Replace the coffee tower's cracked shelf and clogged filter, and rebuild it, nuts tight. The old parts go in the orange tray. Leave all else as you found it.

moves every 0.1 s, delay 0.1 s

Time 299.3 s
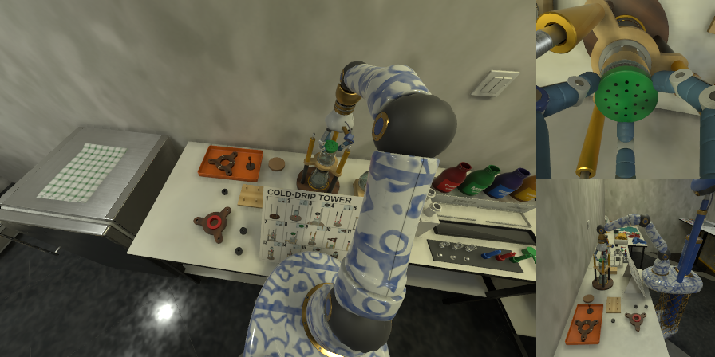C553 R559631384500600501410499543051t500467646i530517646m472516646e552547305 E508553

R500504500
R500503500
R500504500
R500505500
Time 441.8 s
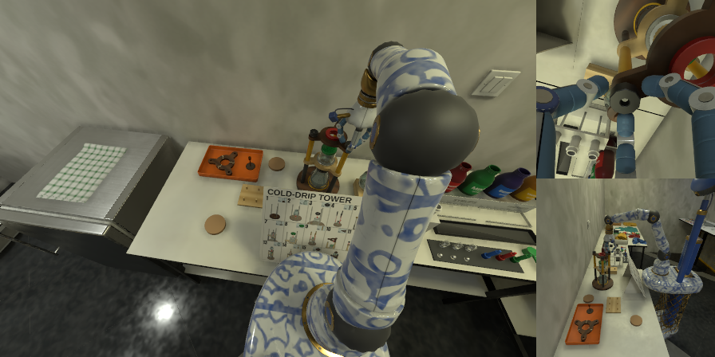C553 R568614369501600500522500598035t500474647i522513646m478513647e543539291 E508553

R500500500500444500500e503500499
R500499500500444500500
R500500500500444500500
R501500500500444500500
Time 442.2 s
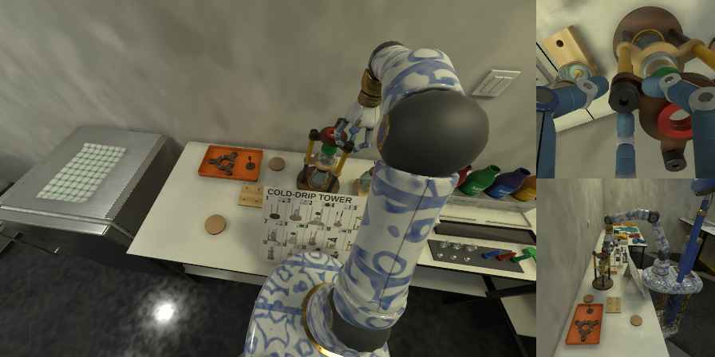C553 R568614369500600500453500588035t500474647i522513646m478513647e546538291 E508553

R500500499500443500500
R499499500500443500500
R500499500500444500500
R500500500500444500500
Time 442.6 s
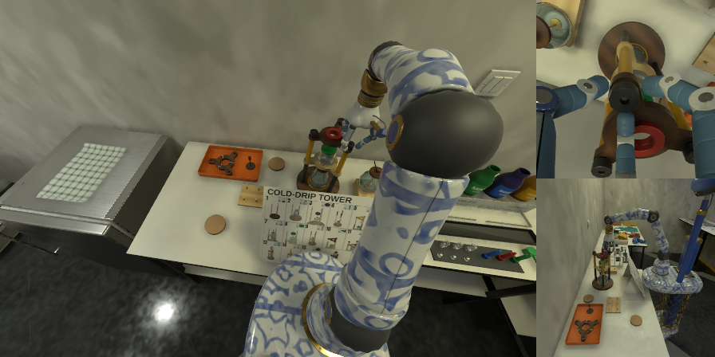C553 R568614369500600499401500516035t500474647i522513646m478513647e548538290 E508553

R500500500500444500500t500505500i497498500m504497500
R500500500500444500500
R500500500500456500500t500505500i497498500m505497500
R500500500500478500500t500505500i496498500m505498500
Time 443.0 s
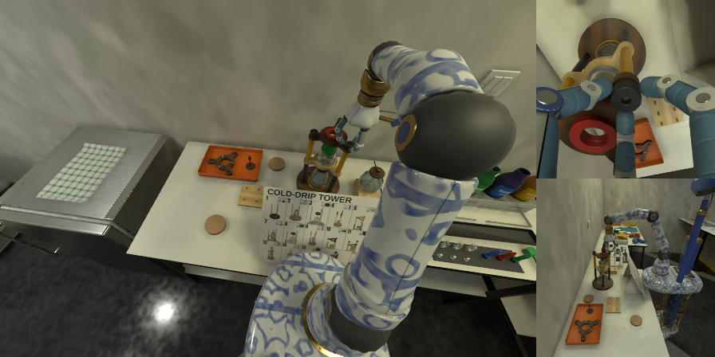C553 R568614369500600499415500447030t500477647i520512646m480511647e551538290 E508553

R500499500501506500500t500505500m505498500
R500499500501534500500t500501499i499499499m502499499
R500500500500551500500t500507497i491495496m509494495
R500500500500556500500t500513493i484491491m516489490
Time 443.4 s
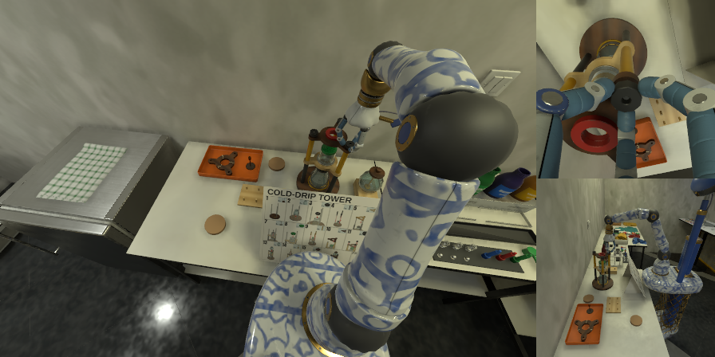C553 R568614369501600500409500457025t500480647i519510646m483511647e551538290 E508553

R500500499500556500500t500518491i479489488m521486486
R500499499500556500500m519487487
R500499499500557500500e491500503
R500499499500557500500i482489490m519487488
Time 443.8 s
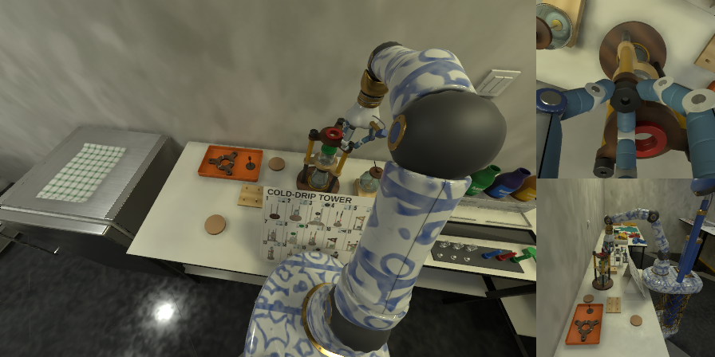C553 R568615369501600500404501527021t500481646i516510645m485510646e548538290 E508553

R500499499500556500500m519486488
R499499500500556501500
R499499500500556500500
R499499500500557500500
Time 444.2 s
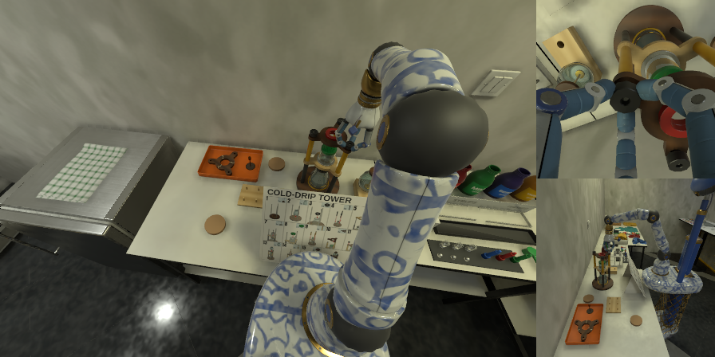C553 R568615369500600500464500593021t500481646i516510645m485509646e545538291 E508553

R499499500500557500500
R499500500500556500500
R499500500500556500500
R499500500500557500500
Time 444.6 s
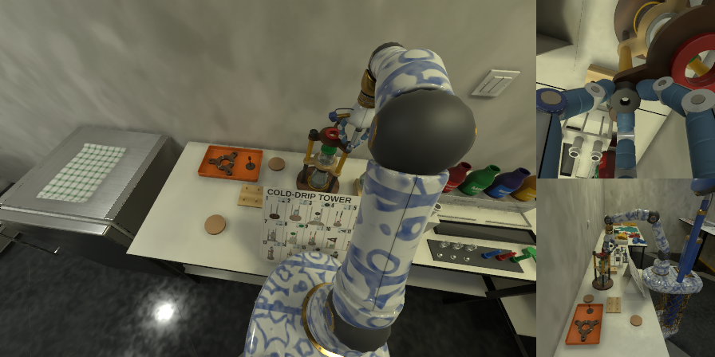C553 R568615369500600500544500590021t500481646i516510645m484509646e543539292 E508553

R499500500500557500500
R499500500500556500500e489502503
R499500501500556500500
R499500501500556500500
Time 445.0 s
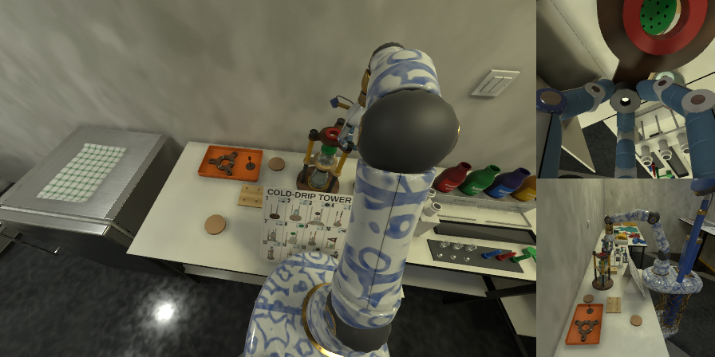C553 R568615368500600500596500529021t500481646i516510645m484509646e540539293 E508553

R499500501500557500500i484488490m519485487
R499500501500557500500
R499500501500557500500
R499500501500556500500
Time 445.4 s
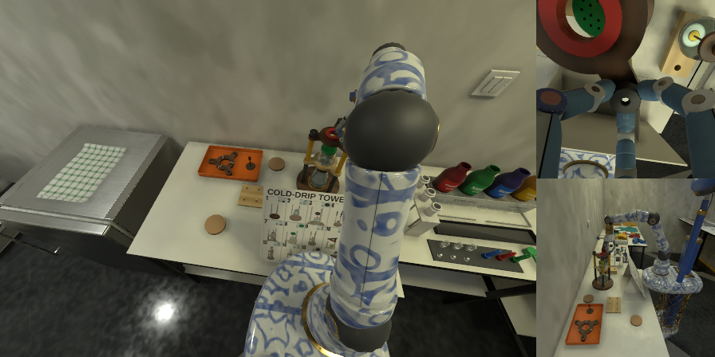C553 R568615368500600500591500458021t500481646i516510645m484509646e536540294 E508553

R499500501499556500500
R500500501499557500500
R500500501499557500500e486507507
R500500501500557499500
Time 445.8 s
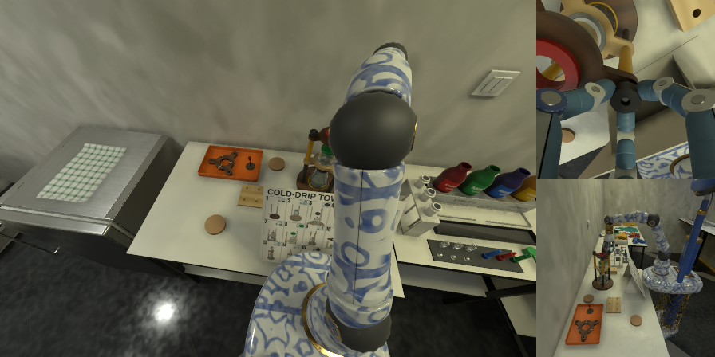C553 R568615368500600499522499402021t500481646i516510645m484509646e532542296 E508553

R500500501500544499500
R500500501500522500500
hold
hold
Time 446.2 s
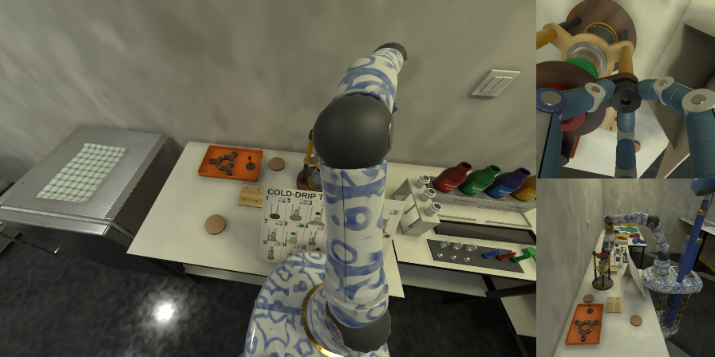C553 R568615368500600500471500404021t500481646i516510645m485509646e528544298 E508553

Rt500513494i487490493m514488491
Rt500504498i495497498m505496497
R500500501500494500500t500499500i501500500m499500500
R500500501500475500500t500499500i501501500m499500500
R500501500500455500500t500498500i501500500m499501500
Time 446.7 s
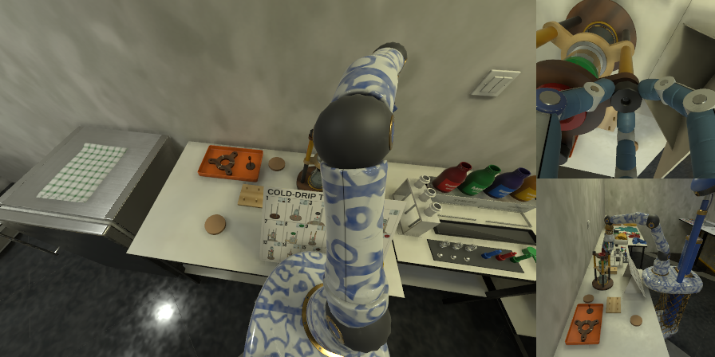C553 R568615369500600500478500402025t500480646i518512646m483510647e528544298 E508553

R501500500500445500500t500498500i502500500m498501500
R501500500500444500500t500496500i503500500m497502500
R500500500501444500500
R500499500501444500500i501500500
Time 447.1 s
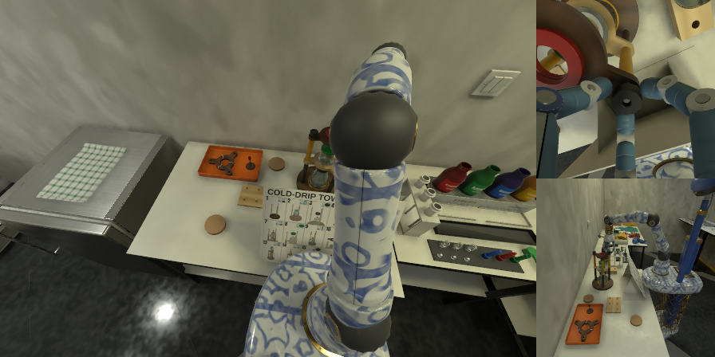C553 R568615369501600499553499415030t500477646i520512646m480511647e532542296 E508553

R500499500500444500500m498501500
R500499500500444500500t500499500i501500500m498501500
R500500500500444501500
R501500499500444501500
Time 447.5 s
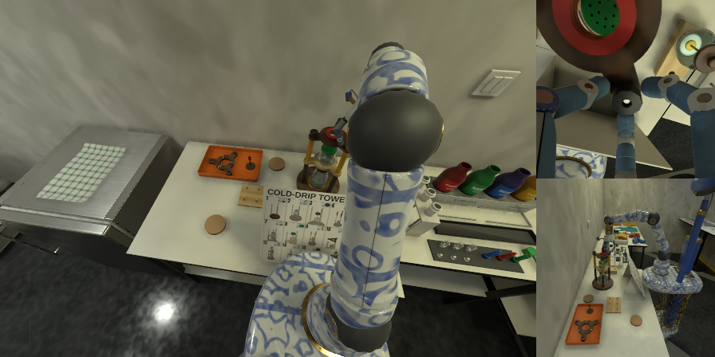C553 R568615369501600500598499481033t500475646i521513646m479512647e537540294 E508553

R500500500500444500500i501500500
R500499500501443500500
R500499500500444500500
R500500500500444500500
